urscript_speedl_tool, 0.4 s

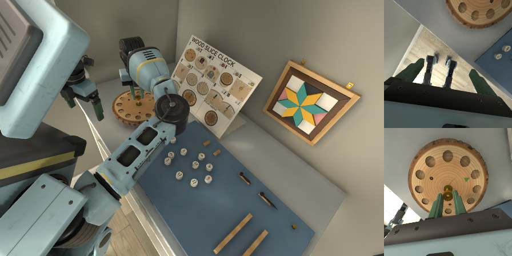R -170 526 653, 0 100 0, 93 0 37, 24. L -302 463 474, 0 100 0, 91 0 -41, 110. Base. Camera 624, 9 73 68, 99 -12 0

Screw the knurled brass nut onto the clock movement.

speedl(in_tool([0.002, 0.000, 0.054, 0.00, 0.00, 0.00]), a=5) # right
rq_move(255) # right
speedl(in_tool([0.000, 0.000, 0.000, 0.00, 0.00, 0.00]), a=5) # left
rq_move(0) # left
set_base([0.000, 0.000, 0.000])
